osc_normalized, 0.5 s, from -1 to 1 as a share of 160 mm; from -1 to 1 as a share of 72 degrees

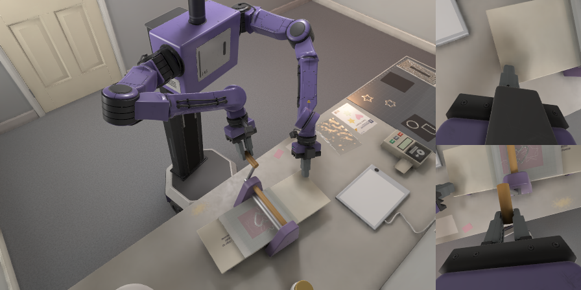R 448 -210 1055, 40 -11 -91, -31 -95 -2, 22. L 629 -59 933, 39 -36 -85, -68 -74 0, 0. Camera 755 -726 1832, -41 48 -78, 77 64 0

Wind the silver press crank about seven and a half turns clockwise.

[-0.164, -0.476, -0.391, 0.000, 0.000, -0.001, 0.73, -0.002, -0.008, 0.000, 0.000, 0.000, -0.001, 1.00]
